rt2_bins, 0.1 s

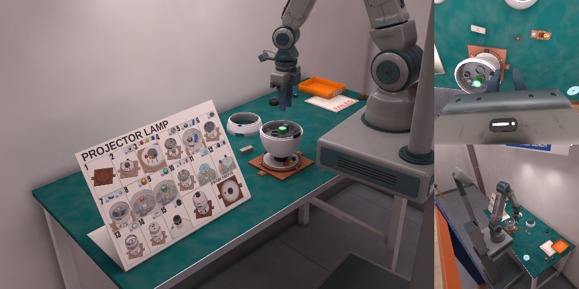R 384 57 164, -1 1 -100, 9 -100 -1, 27. Base. Camera -411 1208 790, 61 -63 -48, -74 -67 -5

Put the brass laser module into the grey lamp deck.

0 137 112 116 128 128 128 192 128 128 128
